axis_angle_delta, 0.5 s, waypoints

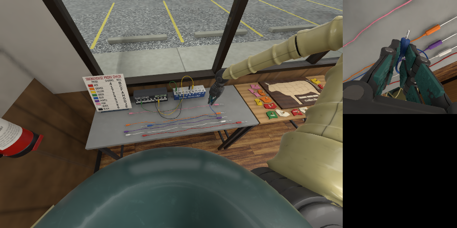R 678 -380 150, 0 0 -100, -70 -71 0, 12. Base. Head -6 55. Camera 122 -7 827, 57 -6 -82, -10 -99 0

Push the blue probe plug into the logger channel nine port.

position: 3.0 18.9 1.0; rotation: 0.00 0.01 1.00 23.9; gripper: 0.6
base: 0.0 0.0 0.0
head: -0.1 -0.1
